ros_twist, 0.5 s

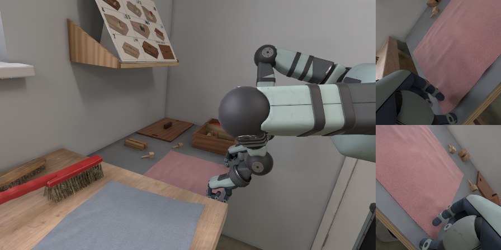R 402 -138 820, 0 -1 -100, 100 0 0, 14, tips 13 20 104, 13 58 105, 6 37 62, -8 34 55. L 402 116 821, 0 -1 -100, -100 0 0, 14, tips 13 -21 104, 13 -58 105, 5 -36 62, -8 -34 55. Base. Camera 308 689 1259, 34 -88 -32, -92 -39 10

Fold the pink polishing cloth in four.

right_twist: {linear: {x: 0.000, y: 0.000, z: 0.000}, angular: {x: 0.00, y: 0.00, z: 0.00}}
right_gripper: {position: 0.015}
right_thumb: {thumb_x: 0.000, thumb_y: 0.000, thumb_z: 0.000}
right_index: {index_x: 0.000, index_y: 0.000, index_z: 0.000}
right_middle: {middle_x: 0.000, middle_y: 0.000, middle_z: 0.000}
right_ring: {ring_x: 0.000, ring_y: 0.000, ring_z: 0.000}
left_twist: {linear: {x: 0.001, y: -0.003, z: 0.000}, angular: {x: 0.00, y: 0.00, z: 0.00}}
left_gripper: {position: 0.014}
left_thumb: {thumb_x: 0.000, thumb_y: 0.000, thumb_z: 0.000}
left_index: {index_x: 0.000, index_y: 0.000, index_z: 0.000}
left_middle: {middle_x: 0.000, middle_y: 0.000, middle_z: 0.000}
left_ring: {ring_x: 0.000, ring_y: 0.000, ring_z: 0.000}
cmd_vel: {linear: {x: 0.000, y: 0.000}, angular: {z: 0.000}}
